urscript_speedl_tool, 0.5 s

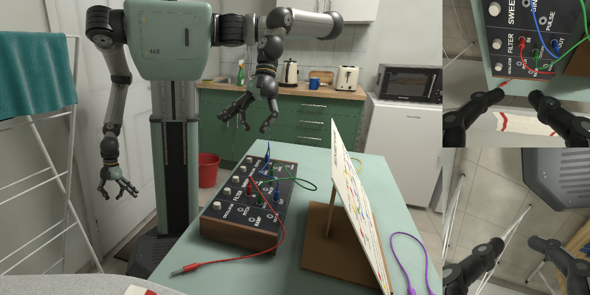R -480 654 1051, -3 99 -13, 99 5 14, 25, tips 0 -22 145, 23 102 129, 0 20 147, -23 102 129. L 100 225 742, -18 90 -40, 93 3 -36, 25, tips 0 22 145, 23 -102 130, 0 -21 147, -23 -102 129. Base. Camera 1281, 1 36 93, 100 -1 0

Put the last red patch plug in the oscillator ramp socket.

speedl(in_tool([-0.001, 0.000, 0.000, 0.00, 0.00, 0.00]), a=5) # right
rq_move(204) # right
set_thumb([0.000, 0.000, 0.000]) # right
set_index([0.000, 0.000, 0.000]) # right
set_middle([0.000, 0.000, 0.000]) # right
set_ring([0.000, 0.000, 0.000]) # right
speedl(in_tool([0.000, 0.000, 0.001, 0.00, 0.00, 0.00]), a=5) # left
rq_move(204) # left
set_thumb([0.000, 0.000, 0.000]) # left
set_index([0.000, 0.000, 0.000]) # left
set_middle([0.000, 0.000, 0.000]) # left
set_ring([0.000, 0.000, 0.000]) # left
set_base([0.001, 0.014, -0.295])
